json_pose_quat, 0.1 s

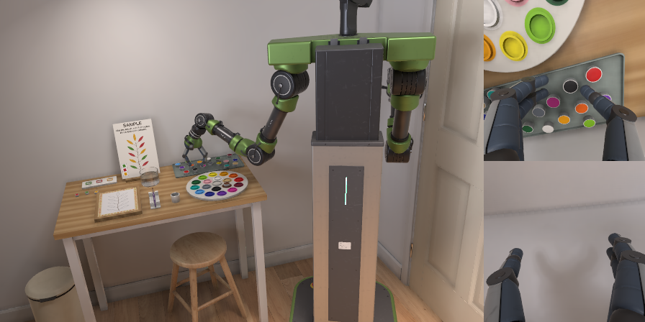R 619 -220 1156, 99 0 -13, 13 0 99, 126, tips 0 -75 146, 12 74 147, -12 74 147. L 296 733 858, -1 -2 -100, -9 100 -2, 48, tips 0 33 146, 12 -32 146, -12 -32 147. Base. Camera -1658 30 1746, 89 21 -40, 20 -98 -7
{"right": {"position": [0.619, -0.220, 1.156], "rotation": [0.468, 0.531, 0.530, 0.467], "gripper": 0.126, "thumb": [0.000, -0.075, 0.146], "index": [0.012, 0.074, 0.147], "middle": [-0.012, 0.074, 0.147]}, "left": {"position": [0.296, 0.733, 0.858], "rotation": [0.004, 0.044, -0.999, 0.008], "gripper": 0.048, "thumb": [0.000, 0.033, 0.146], "index": [0.012, -0.032, 0.146], "middle": [-0.012, -0.032, 0.147]}, "base": [0.000, 0.000, 0.000]}

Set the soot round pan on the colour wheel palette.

{"right": {"position": [0.618, -0.221, 1.156], "rotation": [0.468, 0.532, 0.529, 0.468]}, "left": {"position": [0.307, 0.749, 0.841], "rotation": [0.001, 0.044, -0.999, 0.003], "middle": [-0.012, -0.032, 0.146]}}
